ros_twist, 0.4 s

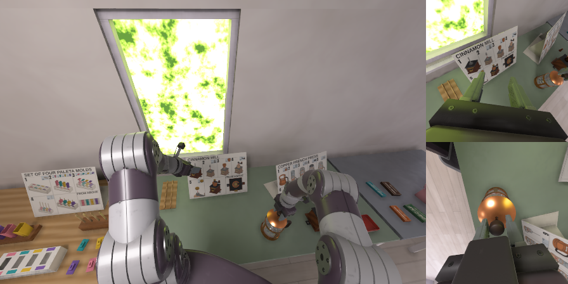R 485 -151 1073, 0 0 -100, 81 59 0, 38. L 446 310 1282, 67 -20 -72, -26 -97 3, 52. Base. Camera 22 33 1869, 71 28 -65, 37 -93 0

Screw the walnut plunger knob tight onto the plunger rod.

right_twist: {linear: {x: 0.001, y: 0.001, z: 0.000}, angular: {x: 0.00, y: 0.01, z: 0.60}}
right_gripper: {position: 0.002}
left_twist: {linear: {x: 0.000, y: 0.000, z: 0.000}, angular: {x: 0.00, y: 0.00, z: 0.00}}
left_gripper: {position: 0.052}
cmd_vel: {linear: {x: 0.000, y: 0.000}, angular: {z: 0.000}}
